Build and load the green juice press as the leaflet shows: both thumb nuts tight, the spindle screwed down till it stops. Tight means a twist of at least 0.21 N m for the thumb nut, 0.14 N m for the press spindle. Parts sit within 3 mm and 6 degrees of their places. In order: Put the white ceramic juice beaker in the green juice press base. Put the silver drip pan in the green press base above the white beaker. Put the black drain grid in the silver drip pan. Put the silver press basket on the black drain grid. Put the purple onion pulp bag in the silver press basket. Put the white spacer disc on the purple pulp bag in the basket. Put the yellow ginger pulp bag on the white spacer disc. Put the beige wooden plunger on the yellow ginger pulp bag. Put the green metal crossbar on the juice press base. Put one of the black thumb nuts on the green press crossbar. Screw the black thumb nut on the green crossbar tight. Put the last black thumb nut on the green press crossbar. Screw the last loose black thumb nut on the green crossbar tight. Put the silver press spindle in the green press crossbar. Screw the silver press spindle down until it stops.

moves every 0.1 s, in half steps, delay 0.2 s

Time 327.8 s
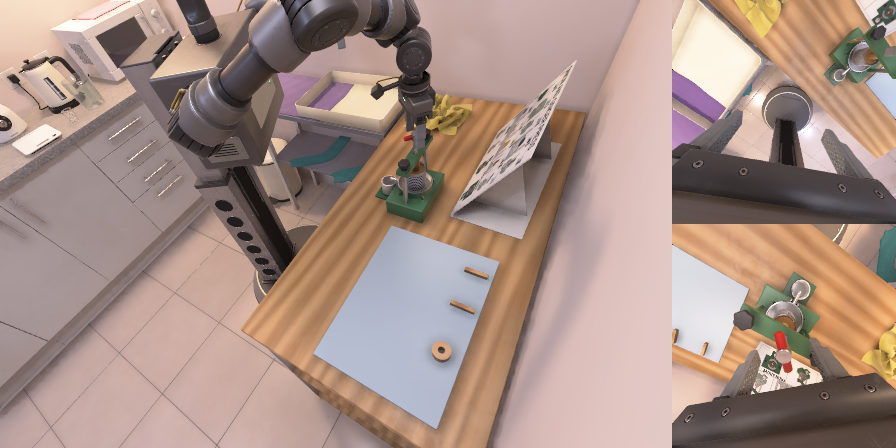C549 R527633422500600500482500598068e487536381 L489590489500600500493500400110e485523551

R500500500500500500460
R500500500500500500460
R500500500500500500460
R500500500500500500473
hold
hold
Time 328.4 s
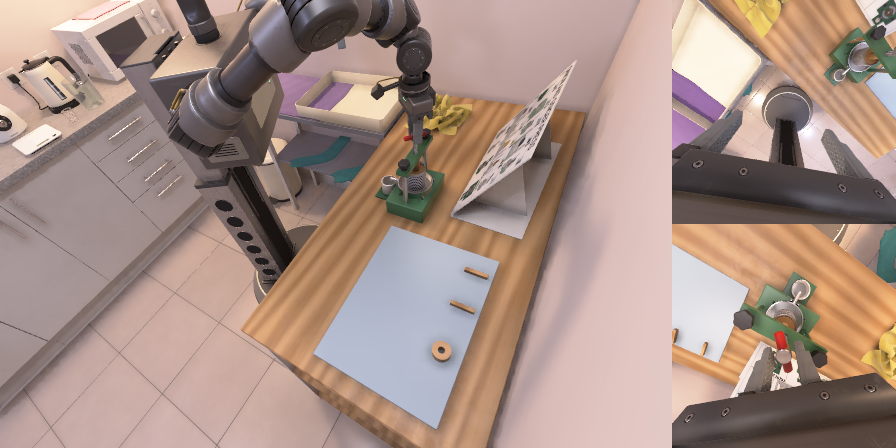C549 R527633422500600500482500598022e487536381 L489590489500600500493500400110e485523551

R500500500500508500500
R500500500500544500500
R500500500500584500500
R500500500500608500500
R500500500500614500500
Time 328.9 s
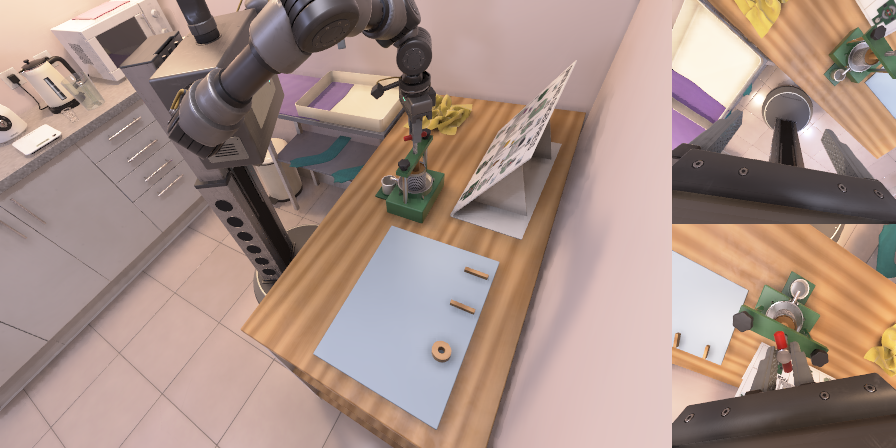C549 R527633422500600500500500600019e488538380 L489590489500600500493500400110e485523551

R500500500500616498500
R500500500500616498500e507518489
R500500500500614500500
R500500502500616500500
R500500502500616500500
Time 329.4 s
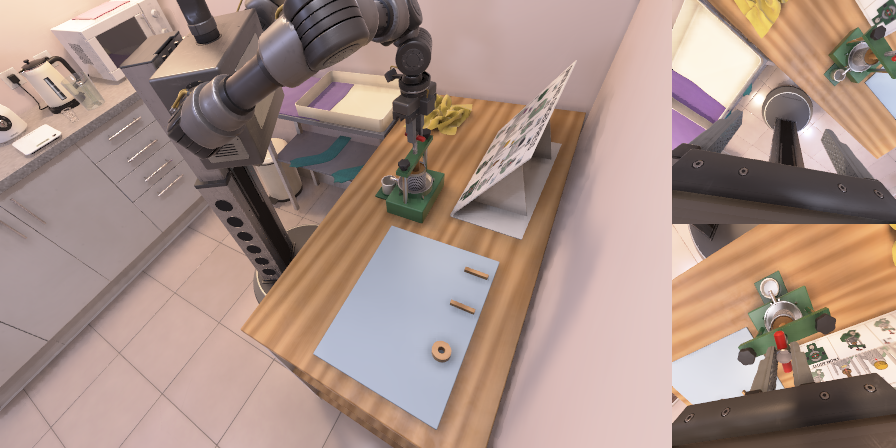C549 R527634422500600500582500557019e490543377 L489590489500600500493500400110e485523551

R500500502500616500500e507516493
R500500502500616498500e500500498
R500500502500616498500
R502500502500616500500e500502498
R502500500500614500500e498496502
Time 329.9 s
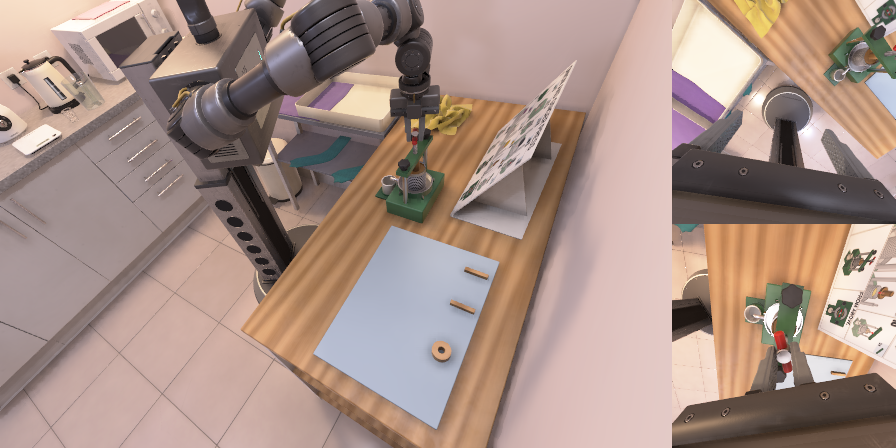C549 R527634422500600500593500463019e491546375 L489590489500600500493500400110e485523551

R502500500500616500500
R502500500500608500500e502508496
R502500500500572498500
hold
R502500500500506500500
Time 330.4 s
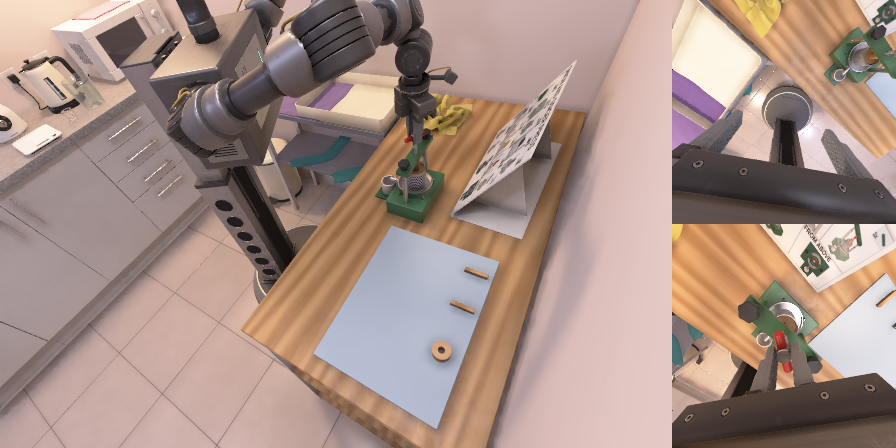C549 R527634422500600500524500403019e491548375 L489590489500600500493500400110e485523551

hold
hold
hold
R502500500500498500540
R502500500500498500540
R502500500500500500540
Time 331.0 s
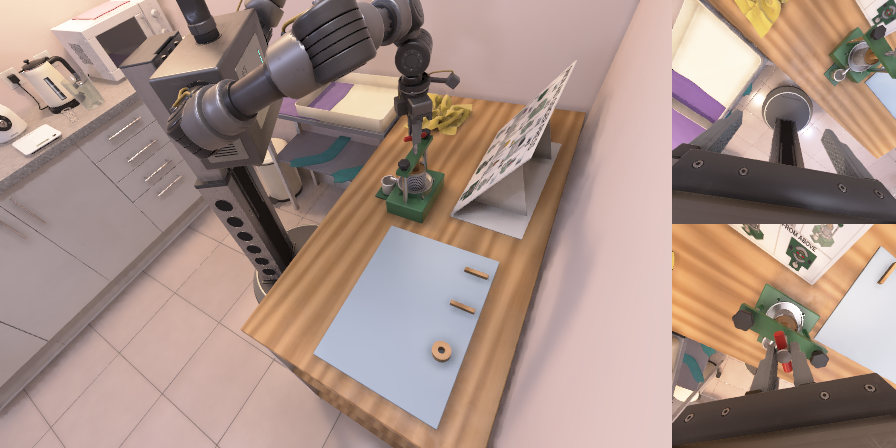C549 R527634422500600500518500402019e492548375 L489590489500600500493500400110e485523551

R500500500500500500540
R500500500500500500528
hold
hold
hold
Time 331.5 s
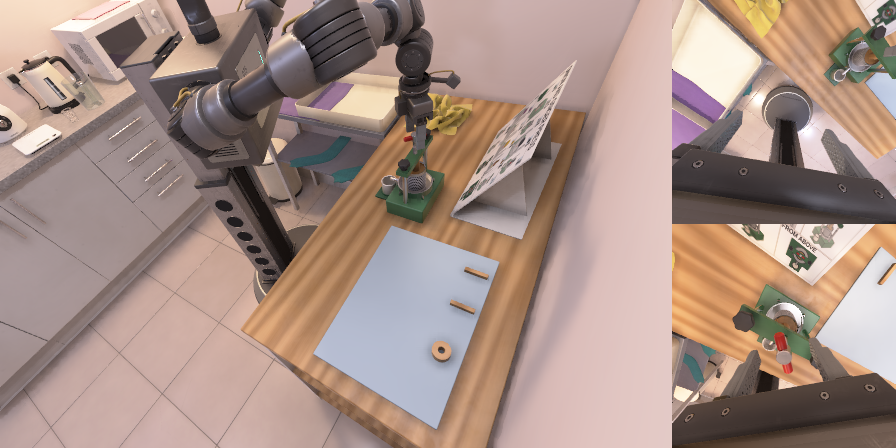C549 R527634422500600500518500402068e492548375 L489590489500600500493500400110e485523551

R500500500500476500500
R498500500500434500500
R498498500500400500500
R498498500500386500500e491476509
R500500500500384500500
R500500500500384500500
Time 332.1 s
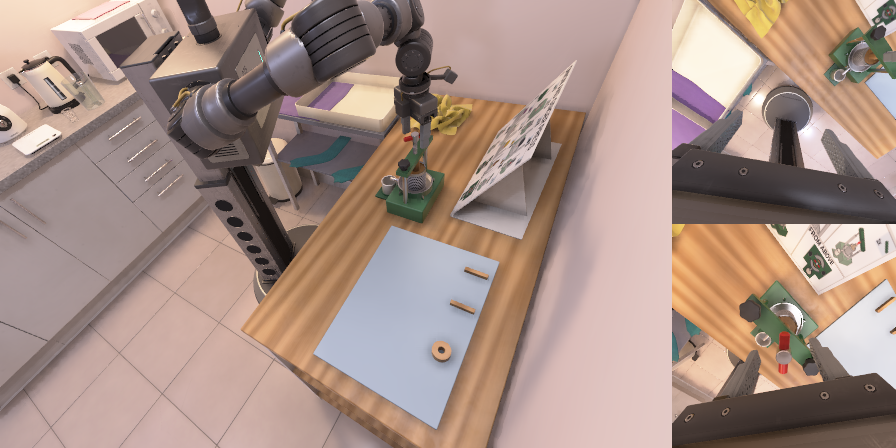C549 R527634422500600500560500420068e491545376 L489590489500600500493500400110e485523551

R500500500500386500500e493480511
R500500500500386500500
R500498500500384500500
R500500500500384500500e491478513
R500500500500384500500
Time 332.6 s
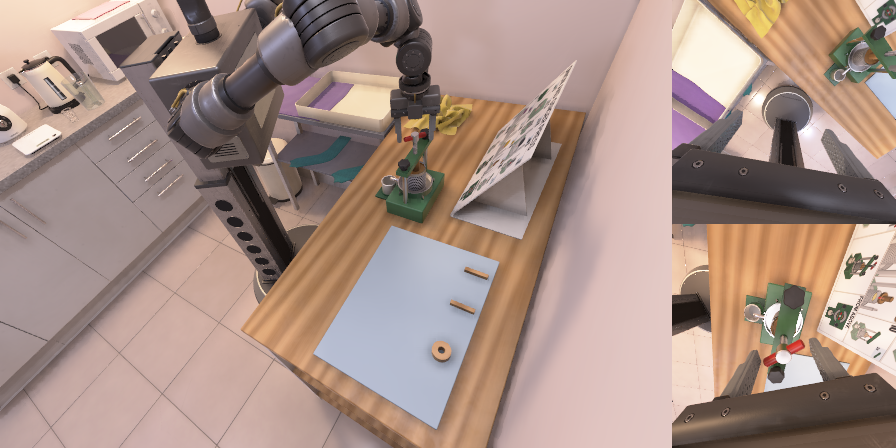C549 R527634422500600500600500506068e489540379 L489590489500600500493500400110e485523551

R498500500500386500500e495492506
R498498500500386500500
R500498500500384500500e500502496
R502498500500384500500
R500500500500384500500e500500500
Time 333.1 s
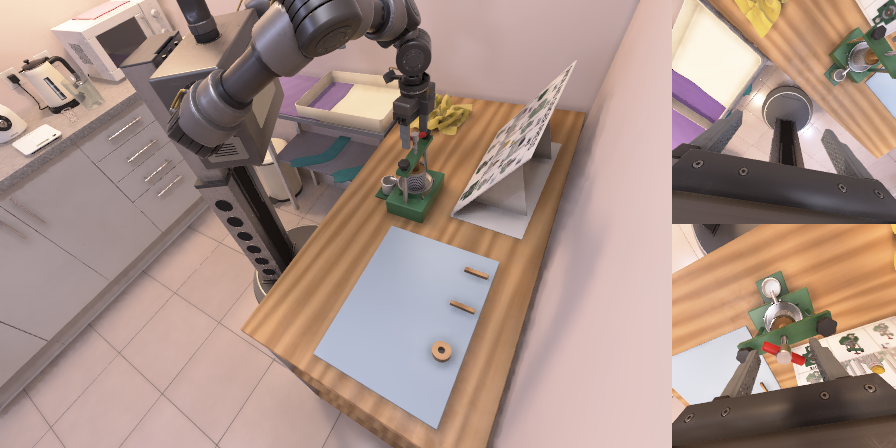C549 R527634422500600500551500586068e488537380 L489590489500600500493500400110e485523551

R500500500500408500500e500504496
R500500500500450500500
hold
R500500500500498500500
R498500500500500500460
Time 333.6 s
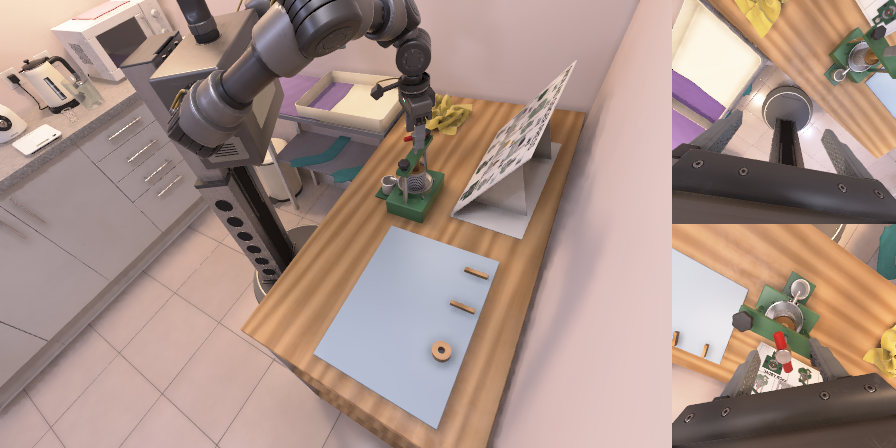C549 R527634422500600500482500598068e488538380 L489590489500600500493500400110e485523551

R498500500500500500460
R500500500500500500460
R500500500500500500460
R500500500500500500460
R500500500500500500474
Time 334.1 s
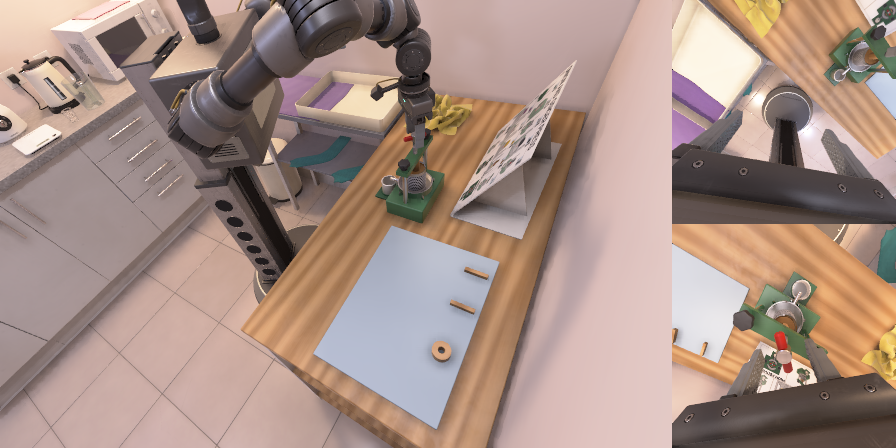C549 R527634422500600500482500598043e488538380 L489590489500600500493500400110e485523551

hold
hold
R500500500500524500500
R500500500500564500500
R500500500500598500500
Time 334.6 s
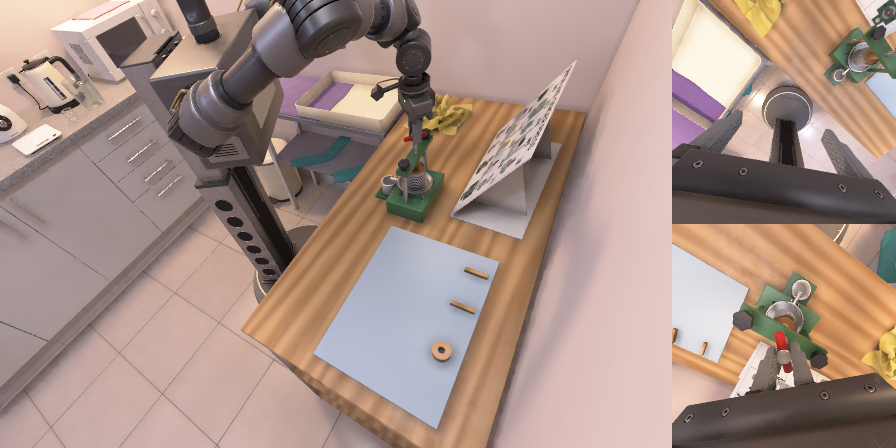C549 R527634422500600500482500598019e488538380 L489590489500600500493500400110e485523551

R500500500500612500500
R500500500500614500500e507518489
R500500500500614500500
R500500500500614500500
R500500500500614498500
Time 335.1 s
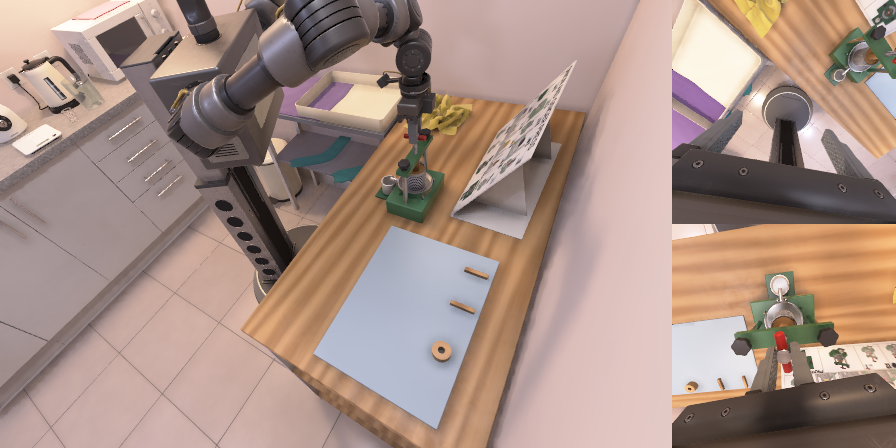C549 R527634422500600500561500579019e490543377 L489590489500600500493500400110e485523551

R500500500500592498500
R500500500500550500500
hold
hold
hold
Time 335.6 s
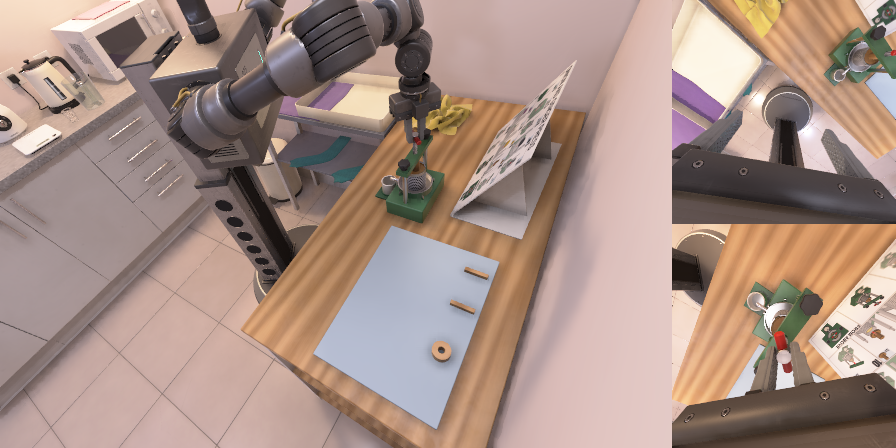C549 R527634422500600500598500520019e491547375 L489590489500600500493500400110e485523551

R500500500500514500500e498494502
R500500500500528500500
R500500500500536500500
R500500500500536500500e500498500
R500500500500536500500e496488504
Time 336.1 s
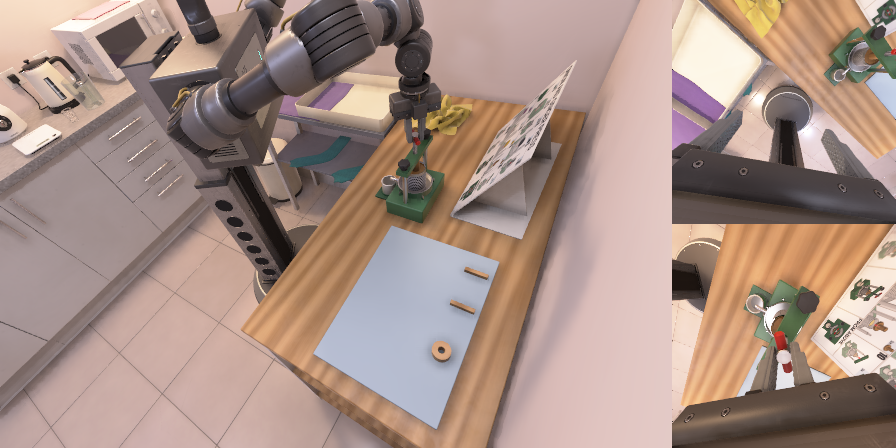C549 R527634422500600500600500509019e491547375 L489590489500600500493500400110e485523551

R500500500500538500500
R500500500500538500500
R500500500500536500500
R500500500500528500500
R500500500500520500500
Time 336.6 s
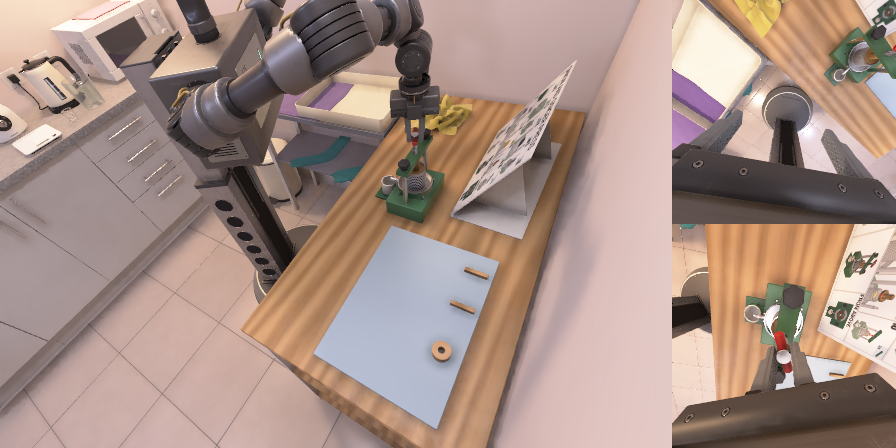C549 R527634422500600500598500478019e491547375 L489590489500600500493500400110e485523551

R500500500500514500500
R500500500500514500500
R500500500500514500500
R500500500500514500500
R500500500500512500500
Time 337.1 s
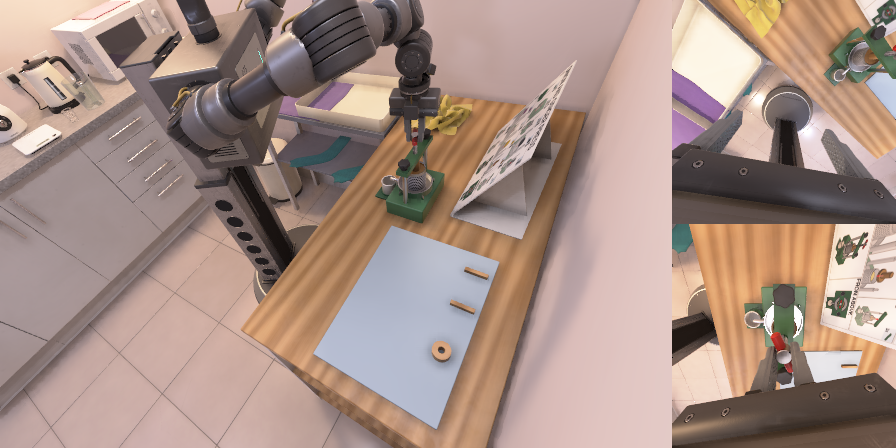C549 R527634422500600500593500464019e492547375 L489590489500600500493500400110e485523551

R500500500500512500500
R500500500500514500500
R500500500500514500500e498494502
R500500500500514500500
R500500500500514500500e495488506
